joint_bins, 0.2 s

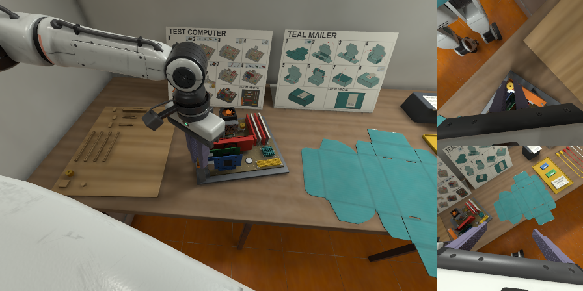R joints 120 56 -69 125 -72 107 -85, 369 -219 389, 42 3 -91, -34 -92 -19, 128. L joints 102 49 -106 120 94 -80 -127, 387 193 120, 0 0 -100, 27 96 0, 18. Torso joints 384. Base. Camera 140 30 529, 59 26 -77, 40 -92 0

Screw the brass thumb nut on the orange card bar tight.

128 128 128 128 128 128 128 255 128 128 128 129 127 128 129 56 128 128 128 128
